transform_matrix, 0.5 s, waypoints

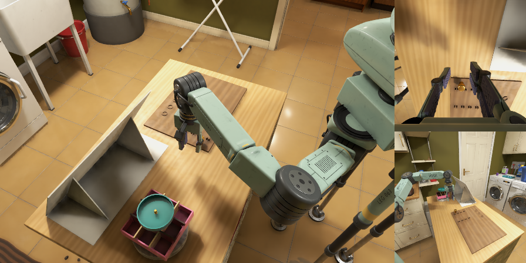R 640 -191 117, 1 0 -100, 75 -66 0, 42. Base. Camera 792 363 861, -19 -62 -76, -96 29 0
matrix: 0.659 0.752 0.006 0.640 0.752 -0.659 0.000 -0.191 0.004 0.004 -1.000 0.117; gripper: 0.042
base: 0.000 0.000 0.000

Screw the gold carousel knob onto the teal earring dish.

matrix: 0.497 0.868 -0.003 0.580 0.868 -0.497 0.001 -0.268 -0.001 -0.003 -1.000 0.082
